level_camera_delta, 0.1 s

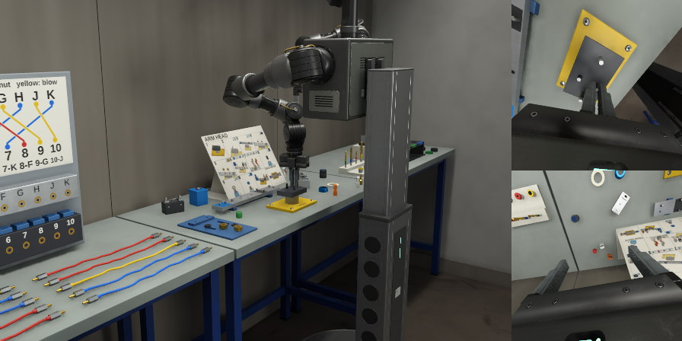R 222 261 2519, 0 100 0, -57 0 -82, 110. L 148 519 2060, 0 100 0, 92 0 -39, 6. Base. Camera 613, 0 22 98, 100 1 0

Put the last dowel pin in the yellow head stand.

R500500500 L500507500500500500494 B500500500
